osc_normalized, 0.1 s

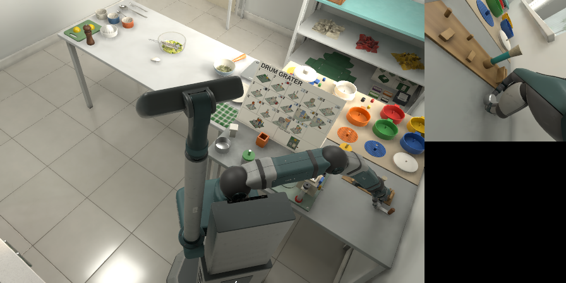R 35 -734 870, -30 -12 -95, 36 -93 0, 9, tips 16 31 124, 15 66 125, 7 44 64. Base. Camera -472 267 2150, 60 -19 -78, -21 -98 7

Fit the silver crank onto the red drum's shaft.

[-0.001, 0.005, -0.005, -0.059, 0.106, 0.124, 1.00, 0.000, 0.000, 0.000, 0.000, 0.000, 0.000, 0.000, 0.006, -0.003, 0.000, 0.000, 0.000]
